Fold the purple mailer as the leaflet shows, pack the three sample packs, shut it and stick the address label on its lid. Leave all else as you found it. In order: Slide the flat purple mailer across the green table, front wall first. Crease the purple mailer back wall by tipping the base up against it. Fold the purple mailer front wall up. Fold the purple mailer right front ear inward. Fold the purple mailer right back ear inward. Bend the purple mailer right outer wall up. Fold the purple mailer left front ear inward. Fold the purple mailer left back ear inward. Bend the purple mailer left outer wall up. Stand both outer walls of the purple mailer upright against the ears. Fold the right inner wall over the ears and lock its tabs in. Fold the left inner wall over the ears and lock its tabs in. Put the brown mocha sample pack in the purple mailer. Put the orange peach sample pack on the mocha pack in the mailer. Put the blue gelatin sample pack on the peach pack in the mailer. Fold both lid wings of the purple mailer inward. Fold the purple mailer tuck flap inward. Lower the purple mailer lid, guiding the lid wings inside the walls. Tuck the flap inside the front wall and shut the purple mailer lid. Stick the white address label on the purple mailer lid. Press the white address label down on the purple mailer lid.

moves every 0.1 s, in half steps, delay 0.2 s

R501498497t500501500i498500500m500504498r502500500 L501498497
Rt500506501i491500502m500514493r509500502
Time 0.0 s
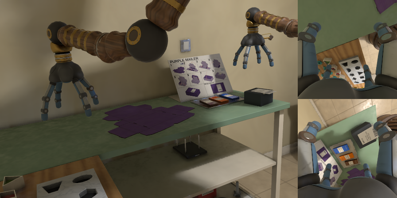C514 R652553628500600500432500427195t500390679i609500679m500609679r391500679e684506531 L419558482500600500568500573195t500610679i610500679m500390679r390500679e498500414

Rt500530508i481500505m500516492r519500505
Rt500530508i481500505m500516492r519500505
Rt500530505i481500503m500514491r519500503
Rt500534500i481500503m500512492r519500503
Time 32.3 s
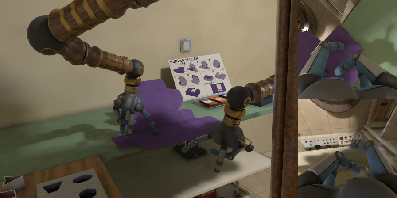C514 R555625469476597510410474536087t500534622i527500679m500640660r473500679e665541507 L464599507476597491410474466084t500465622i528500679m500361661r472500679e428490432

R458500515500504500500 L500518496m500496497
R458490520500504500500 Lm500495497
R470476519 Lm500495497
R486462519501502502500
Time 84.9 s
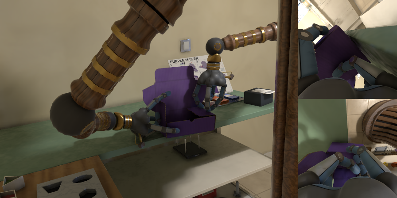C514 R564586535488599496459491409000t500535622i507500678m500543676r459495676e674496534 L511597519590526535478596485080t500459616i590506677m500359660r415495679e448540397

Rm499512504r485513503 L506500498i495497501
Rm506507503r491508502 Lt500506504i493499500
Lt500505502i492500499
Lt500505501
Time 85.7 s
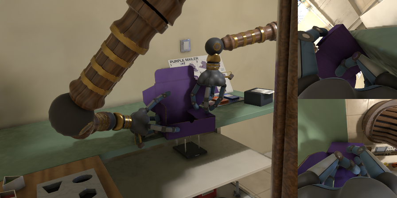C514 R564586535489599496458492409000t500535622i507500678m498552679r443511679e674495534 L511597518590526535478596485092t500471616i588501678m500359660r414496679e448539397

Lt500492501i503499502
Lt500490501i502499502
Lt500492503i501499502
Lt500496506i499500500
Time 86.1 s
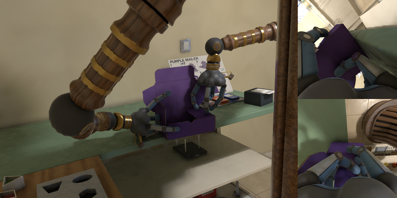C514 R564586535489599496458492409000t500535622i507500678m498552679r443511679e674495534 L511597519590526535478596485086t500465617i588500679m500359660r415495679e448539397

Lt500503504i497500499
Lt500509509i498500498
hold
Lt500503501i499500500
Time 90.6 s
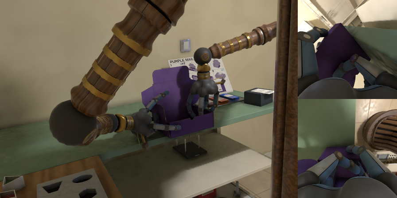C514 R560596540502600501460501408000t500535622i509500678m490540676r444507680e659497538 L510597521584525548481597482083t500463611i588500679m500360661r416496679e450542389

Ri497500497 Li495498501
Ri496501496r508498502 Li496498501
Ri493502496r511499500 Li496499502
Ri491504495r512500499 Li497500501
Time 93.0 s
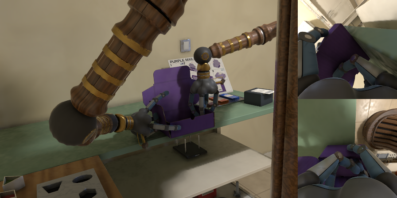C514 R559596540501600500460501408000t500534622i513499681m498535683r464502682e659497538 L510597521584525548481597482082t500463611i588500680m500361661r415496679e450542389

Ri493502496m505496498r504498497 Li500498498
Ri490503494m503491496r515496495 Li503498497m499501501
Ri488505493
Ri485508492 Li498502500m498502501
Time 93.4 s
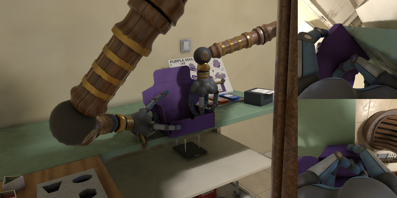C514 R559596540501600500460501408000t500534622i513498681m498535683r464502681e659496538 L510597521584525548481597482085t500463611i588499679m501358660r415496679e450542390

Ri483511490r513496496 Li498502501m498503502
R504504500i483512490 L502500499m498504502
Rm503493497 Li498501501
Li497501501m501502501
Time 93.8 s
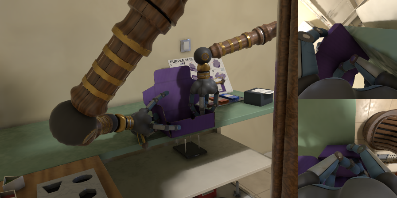C514 R560596540502600501461501408000t500535622i513497680m498534682r465502681e659496538 L510597521584525548481597482083t500463611i588500678m499361661r416496679e450542389

Li496501501m502498499
Li495501501m503495497
Li495500501m503495497
Li495500500m502495497
Lm500496498
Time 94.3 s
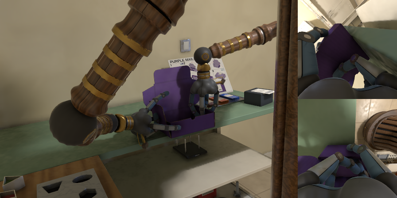C514 R560596540501600501461502408000t500535622i513498680m498535682r465503681e659496538 L510597521584525548481597482083t500463611i587500679m500361661r416495679e450542389

hold
R504504500500500500500
R504504500498500504500 Li501500500m498503502
R506502501495500508500 Lm497503502
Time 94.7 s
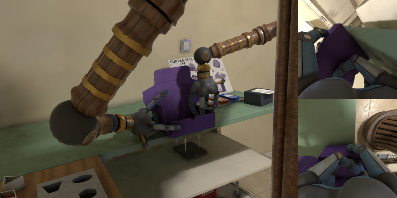C514 R560596540501600501461502408000t500535622i513498680m498535682r465503681e659496538 L510597521584525548481597482089t500463611i587500679m502354657r416495679e450542390

R508502505494498513500 Lm496503502
R507500503494498513500 Li498499500m497504502
R506500501495500510500 Li497499500m499504502
R503500501497500507500 Li496499500m502505503
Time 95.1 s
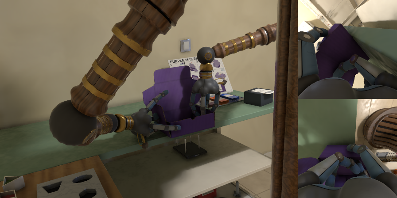C514 R560596541495600498462497407000t500534622i512499680m498535682r465503682e664498537 L510597521584526548481596482087t500463611i589500679m499357659r416495679e450542389

Li496500500m504505502
R500498500
hold
hold
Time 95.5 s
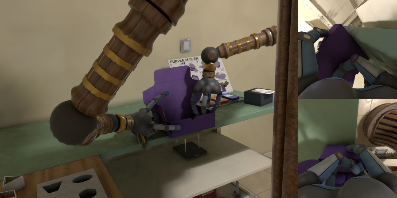C514 R561596541490599496463492407000t500535622i511499679m497535682r465503682e668499535 L510597521584526548481597482080t500463611i587500679m500363662r415495679e450542389

hold
Ri494501497m504489496r510497496
Ri491501495m505487495r513496495
Ri488503493
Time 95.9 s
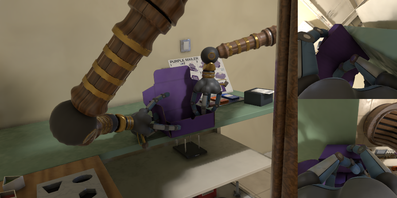C514 R560596541490599496463492407000t500534622i511499679m497535682r465503682e668499535 L510597521584525548481597482076t500463611i587500679m501367664r415495679e450542389

Ri484506491m505490496 Li500500501m499495497
Ri483510490 Lm497495497
Ri483512490m505492497r511496495 Li500501501m497495497
Li499501500m497495497
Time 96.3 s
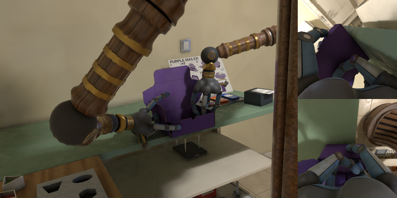C514 R560596541490599496463492407000t500535622i511496679m498532681r466501681e668499535 L510597521584525548481597482078t500463611i588500679m501365663r415495679e450542389

Li498501499m499495497
Li497501499m501495497
Li497501499m503495497
hold
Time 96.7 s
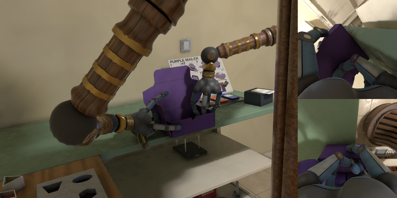C514 R560596541490599496463492407000t500534622i511497679m498532681r466501681e668499535 L510597521584525548481597482083t500463611i588500679m498360661r415495679e450542389

hold
Ri493505496m504491496r511497496
Ri490508494m506487494r516496494
Ri487510492m508485493r517495493
Ri483512490m509483492r517494492
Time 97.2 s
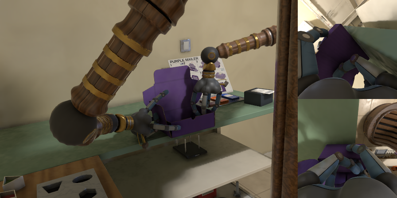C514 R560596541490599496463492407000t500535622i512497679m498532681r467501681e668499535 L510597521584525548481597482087t500463611i587501678m500356658r415495679e450542389

Ri483512490m510483492r517493492
Rm510483492r517492492
hold
hold
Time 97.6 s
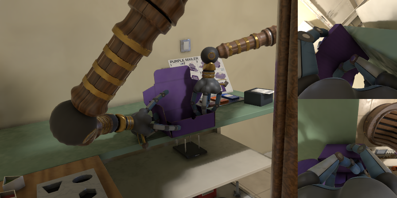C514 R560596541490599496463492407000t500534622i512497679m500530680r469500680e668499535 L510597521584525548481597482087t500463611i587501678m501356658r415495679e450542389

hold
hold
hold
hold
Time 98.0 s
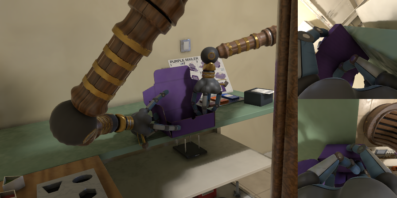C514 R560596541490599496463492407000t500535622i511497679m503527679r472497679e668499535 L510597521584525548481597482087t500463611i587501678m501356658r415495679e450542389

hold
hold
hold
hold
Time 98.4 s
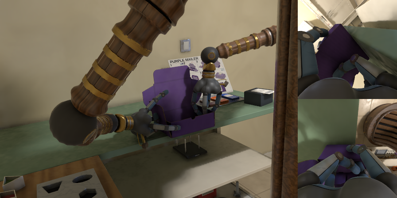C514 R561596541490599496463492407000t500534622i510498678m504526678r474496678e668499535 L510597521584525548481597482087t500463611i587501678m501356658r415495679e450542389

hold
hold
hold
hold
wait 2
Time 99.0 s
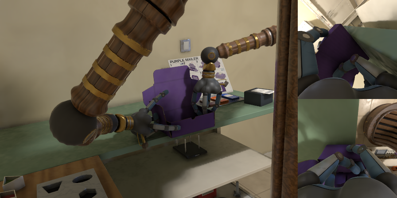C514 R561596541490599496463492407000t500535622i510498678m504526678r474496678e668499535 L510597521584525548481597482087t500463611i587501678m501356658r415495679e450542389

hold
Li507500500m499505503r494500500
Li509500500r491500500
Li510500499m498505503r490500499
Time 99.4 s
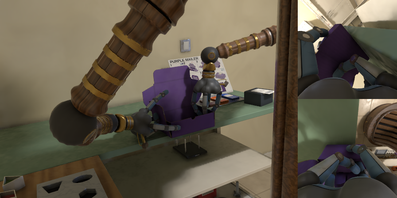C514 R560596541490599496463492407000t500534622i510498678m504526678r474496678e668499535 L510597521584525548481597482087t500463611i587501678m501356658r415495679e450542389

Li502500500m499505502r497500500
Li498500500m500503501r502500500
Li496500500m501499499
Lm502495497r503500500
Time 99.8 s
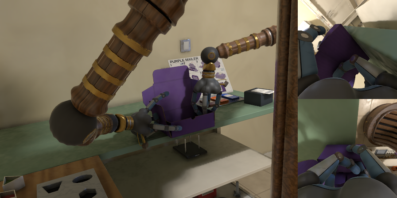C514 R560596541490599496463492407000t500535622i510498678m504526678r474496678e668499535 L510597521584525548481597482079t500463611i596501678m499365663r406495678e450542389

Lm503495497
Lm503495497
Lm501495497
Lm499495497
Lm497496497
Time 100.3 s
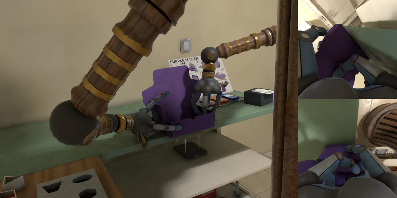C514 R560596541490599496463492407000t500534622i510498678m504526678r474496678e668499535 L510597521584525548481597482083t500463611i593501678m502361661r409495678e450542389

Lm496498499
R502500499502500496500 Lm496502501
R502500499505500490500 Lm497505503
R499502498509500480500e443480522 Lm500505503
R497504499512502474500 Lm504506503
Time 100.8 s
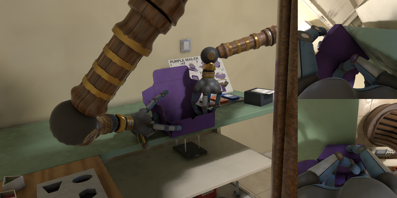C514 R561596541491600496463493407000t500535622i510498678m504526678r474496678e667499535 L510597521584526548481596482087t500463611i593501678m498357658r409495678e450542389

R498510501509502480500 Lm507504502
R501516502505500490500 Lm508500500
R504522502t500500499i496502498m494503502r497505502 Lm506495497
R506528501501500497500t500498498i493504497m489505503r495509503 Lm501495497
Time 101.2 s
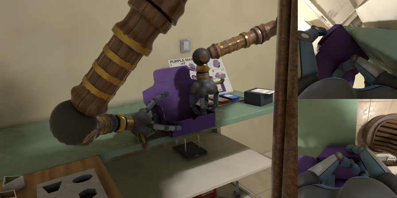C514 R560597541506600503462505407000t500534622i511498679m505525678r475496677e656495539 L510597521584525548481597482078t500463611i593501678m501365663r409495678e451542390

R504530500t500496501i490505495m487507503r493511504 Lm495495497
R502530496t500492506i489506494m494504501r495506502 Lm490495497
R501532494t500491512i489507494m503499500r500498500 Lm490496497
R501536494t500492520i489508494m507497499r503494499 Lm490499498
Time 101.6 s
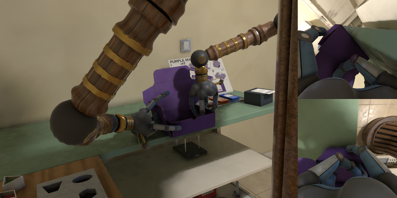C514 R561599542508600503463506407000t500536612i509499678m497528680r472503679e654496540 L510597521584525548481597482083t500463611i593501678m505360661r409495678e451542390

R501536494 Lm495502501
R501536494 Lm503504503
R501538494500500500500t500500518i500503500m501499499r502498499 Lm511504503
Rt500500521i500504499r501499499 Lm511505503
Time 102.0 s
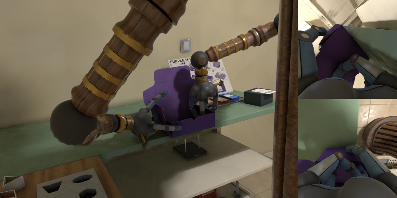C514 R561600542509600504463507407000t500534607i508498677m499528680r471502680e653497539 L510597521584525548481597482084t500463611i593501678m492359659r409495678e451542390

Rt500495528i499504499 Lm511503501
Rt500490533i498503498m502497499r501496498 Lm508500499
Rt500489533i496502498m503496498r502494498 Lm503497498
R500536488t500488533i495501497m503494498r502493498 L499498498m495495497
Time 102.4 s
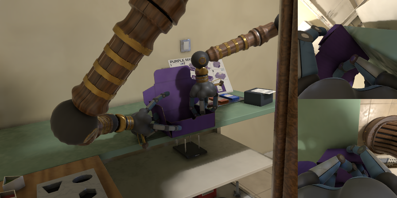C514 R561600543507600503463505407000t500539606i509501678m499529679r472502679e654497539 L510597521584526548481596482080t500463611i593501678m504363662r409495678e451542390

R501534490504500495500 L491498497501502502500m489495497e488490503
R501528490505500492500 L478498492500504504500m489495497
R501518490507500488500 L460498485500506504500m490495497
R500508493507500488500 L447498477502508506500m498499499
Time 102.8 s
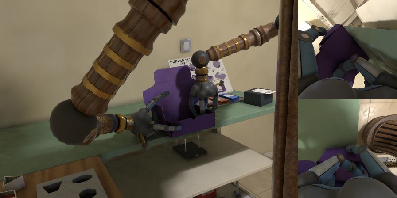C514 R561600543507600502463505407000t500539612i509499678m500527679r472499678e655497539 L510597521584526548481597482082t500463611i593501678m504361661r409495678e450541390

R502504496505502490500t500493506i495505498m498504501r501507502 L441496474502510506500m504503501e476474503
R505506497t500491507i491508496m497506502r501509502 L441494474500512507500m506503502r500501500e473470510
R503506498t500490508i488511494m498504501r500505501 L443492475501512509500i500500501r499502501e475470509
R503504498502500499500t500491508i486512493m500501500r500499500 L442488473500510512500i500499501r499503500e471466507
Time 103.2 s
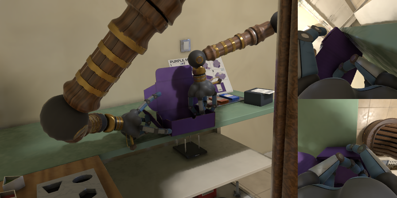C514 R560598542513599506463510408000t500536623i512496679m501525678r473497678e650495540 L498597516586529543475596484084t500463611i593501678m496359660r409495678e445537389

Rt500492506i485512491m501499500 L435476468496508519500m501500500r499503500e455444496
Rt500496500i486512490m502498499 L428466465490506528500e440422488
L433458469488506534500e439412490
L447454480494508535500e447414496
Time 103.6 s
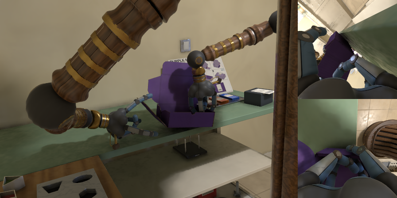C514 R561598542515599507463512408000t500529621i509499679m498529679r473501679e649495541 L485594510585538536465593486084t500463611i593500678m500359660r408498679e438529388

R499504503 L465458489504508533500e460430497
R498504511 L481466496513510532500r499501500
R494504520498498501500t500510503i499499499m504495499r500498499 L488468500516510532500
R490506525t500512500i498497498m506491498r500496499e485496503 L489468502516510532500
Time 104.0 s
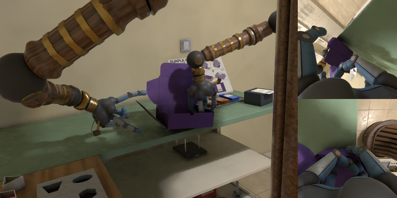C514 R560598542515599507463512408000t500528617i508501678m498530680r473501679e649495541 L472586505575559531443580485084t500463611i593500679m500360660r408499679e426511384

R491506530t500511499i497494497m506487496r500495498 L491468504516510532500
R491504530t500504500i494496496m504486495r500497499 L491468504518508531500
R490500528t500497505i493500496m502489495r500499500 L493470507518508531500e483452499
R488498526t500494505i492507496m500494496r501503501 L492474510517512530500e484454508
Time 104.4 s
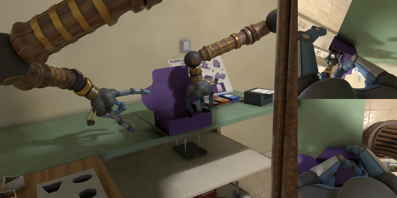C514 R558599547515599506464511407000t500540616i509497678m502526679r473498678e646494541 L468580506561572534424565499083t500463611i593500679m500360660r408500679e422500382

R492498522 L490480514513520520500e492480522
R496500517t500495503i500508501m498507502 L486486516510530508500e501506535
R498502508501498502500t500493505i499512500m497512503r503501499 L486490519507534500500e505516544
R499504503t500492508i498513500m496514504r504499499 L489492519506534498500e506518551
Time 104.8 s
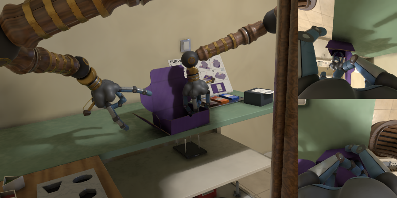C514 R555599553515599506464511407000t500537619i508495677m501522677r471500679e643494542 L465575508549579537413547514083t500463611i593500679m500360660r408500679e419491382

R502508499t500491508i496513498m499504501r504498499 L494492516506526498500e505514542
R503510498t500491508i493512496m501496500r503497499 L498494511504518500500
Rt500492507i490512494m502493499r502496499 L498496504
L501498502500502500500
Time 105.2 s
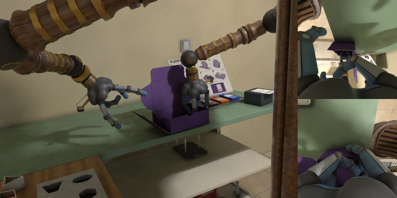C514 R555598555514599507465512407000t500532617i511498680m498534681r474501679e643493542 L463573512557577529419546537084t500463611i593500679m500360660r408500679e419494390

hold
Rt500507506i496503497m500499499r499500500
Rt500511501i494505495r498499500 L502498499t500503511i488500501m500501501r511500501
Rt500511500i493507495r497499500 Li481500502m500512509r519500502
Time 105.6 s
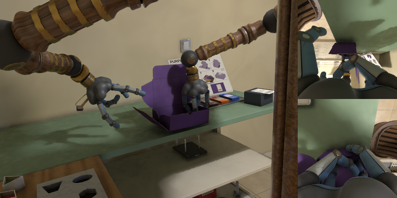C514 R555598555514599508465512407000t500528615i510497679m500528680r474500679e643493542 L462573513558576527421546541083t500463611i593500679m500360660r408500679e420494392

Rt500509503i491509494r497497501 Lt500503506i491500504m500515510r519500501
Rt500502509i491509495r498495501 Li493500503m500517510r519500500
Rt500493509i490509495r500493501 Lt500501500i493500503m500518509r518500499
Lt500500501i493500503m500518508r516500499
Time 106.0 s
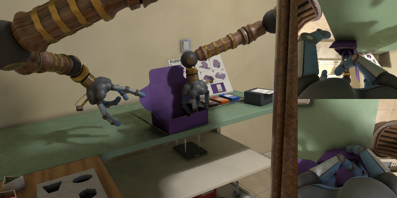C514 R555599555514599507465512407000t500542617i508500677m500527679r471502679e643494542 L462573513558577527421546540077t500466621i579500681m500369667r424500680e420494391

Rt500491507i500500501r503499499 Lt500499502i493500503m500518507r514500499
Rt500491509i500501500m502499500r506499498 Li493500503m500519506r513500499
Rt500491508r508499497 Li492500502m500519505
Rt500491508i498505498r509499497 Lt500500498i491500502m500519504
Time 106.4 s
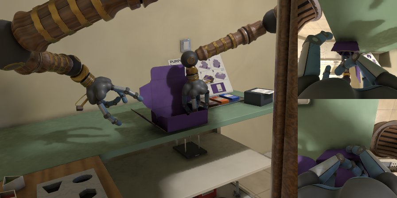C514 R555599554514599507465512407000t500538619i508499678m499528679r470500680e643494542 L462573512558577527421546540056t500466621i573500685m500391677r444500679e420494391

Rt500491508i495508496m499500500r508499497 Li489500501m500519503r502500500
Rt500494508i493511494r506499497 Li488500501m500519502
Li487500500m500519501
Lt500500501i487500500m500519500
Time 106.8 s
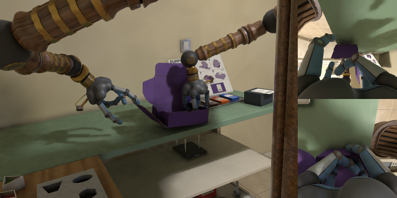C514 R554599555514599508465512407000t500530620i511497679m501527679r474500679e643493542 L462573513558577527421546540032t500466620i562500687m500414683r452500679e420494391

R502506496500502496500t500506497i494503498r496498501 Li487500499m500519499
R501504494500502493500t500509491i490503497r493496503 Lt500500501i486500498m500515498
R501502494503500491500t500511484i491503497m501500500r491493504 Lt500500501i486500498m500511498
R500500496505500490500t500507487i489504495m503500499r492493503 Li487500498m500508497
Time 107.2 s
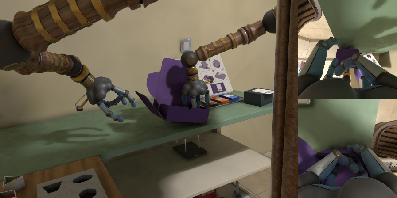C514 R554599555515599508465513407000t500530623i513499679m499527679r476502677e642493542 L462573513558577527421546540008t500465621i546500687m500438684r452500679e420494391

R498498494506500487500t500501497i489503494m505499499r497494501 Li487500497m500506497
R497498495506500487500t500496511m507499500r503497499 Li487500496m500505497
R498498497507500488500 Li487500496
R499498498505500492500 Li488500496
